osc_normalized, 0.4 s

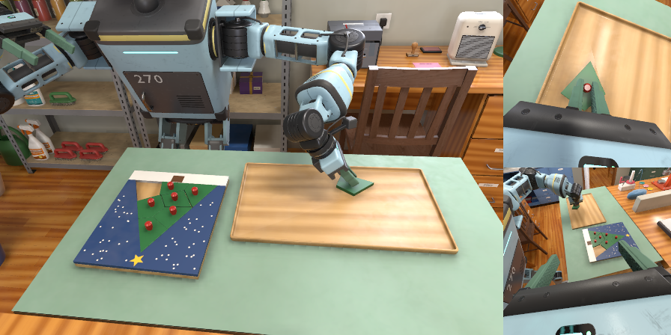R 412 -129 343, 15 85 -51, 99 -10 13, 110. L 440 589 31, -8 63 -77, 99 12 0, 15. Base. Camera 1134 441 593, -78 -13 -61, -13 99 -4

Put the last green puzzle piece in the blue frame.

[0.000, 0.000, 0.000, 0.000, 0.000, 0.000, -1.00, -0.001, 0.001, 0.103, 0.000, 0.000, 0.000, 1.00, 0.000, 0.000, 0.000]
